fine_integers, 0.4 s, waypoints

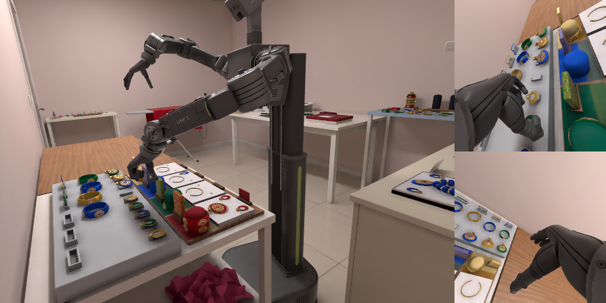R 531 -165 375, 0 0 -100, 100 0 0, 81, tips 13 -10 103, 18 89 104, 3 90 105, -11 90 102, -24 88 86. L 560 201 69, -3 1 -100, -77 64 3, 31, tips 13 -9 91, 13 -69 92, 6 -36 62, -8 -34 55, -18 -34 49. Base. Camera 554 1036 378, -31 -91 -27, -94 34 -5
53072,-16522,37451,-22221,-22191,24,8060,1253,-1035,10329,1775,8899,10427,330,8962,10528,-1055,8990,10218,-2367,8784,8576,56047,20145,6899,13197,-28304,-361,3086,1282,-926,9083,1265,-6937,9183,567,-3607,6171,-828,-3409,5521,-1832,-3362,4906,0,0,0

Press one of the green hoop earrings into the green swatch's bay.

53094,-16521,37466,-22207,-22180,13,8060,1252,-1034,10329,1776,8897,10428,330,8961,10529,-1056,8989,10218,-2367,8783,8577,59489,24653,2481,13337,-28460,-51,3117,1275,-911,9074,1254,-6921,9178,569,-3618,6119,-828,-3409,5531,-1817,-3362,4912,-14,21,1
